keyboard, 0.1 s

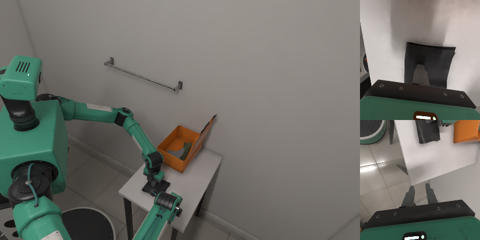R 67 903 499, 21 90 38, 43 -43 80, 30. L -45 1047 734, 0 100 0, 87 0 -49, 0. Base. Camera 1063, 6 61 79, 99 -10 0

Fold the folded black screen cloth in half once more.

L> a5 w2 z2
